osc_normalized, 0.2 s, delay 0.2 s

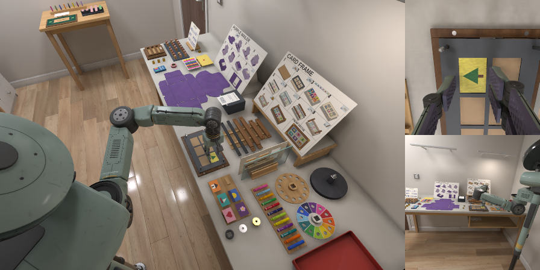R 686 -165 52, 0 0 -100, -73 68 0, 44. Base. Camera 140 -405 920, 56 30 -77, 43 -90 -4

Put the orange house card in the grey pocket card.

[-0.208, -0.098, 0.041, 0.000, 0.000, 0.000, 0.27, 0.000, 0.000, 0.000]
